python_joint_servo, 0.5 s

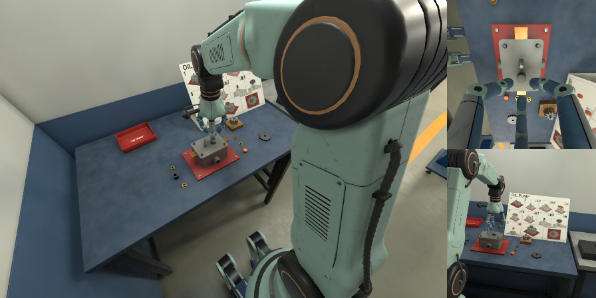R joints 6 7 97 2 65 24, 441 -42 136, 0 1 -100, 87 -50 0, 33, tips 0 -24 147, 21 12 147, -21 12 147. Torso joints 157. Camera 47 168 554, 55 -36 -76, -55 -84 0
arm.servo_j([0.102, 0.114, 1.694, 0.031, 1.134, 0.411])
arm.gripper.move(0.033)
arm.move_thumb(0.000, -0.024, 0.147)
arm.move_index(0.021, 0.012, 0.147)
arm.move_middle(-0.021, 0.012, 0.147)
torso.move(0.157)

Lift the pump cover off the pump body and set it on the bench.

arm.servo_j([0.099, 0.135, 1.736, 0.031, 1.073, 0.412])
arm.move_thumb(0.000, -0.024, 0.146)
arm.move_index(0.021, 0.012, 0.146)
arm.move_middle(-0.021, 0.012, 0.146)
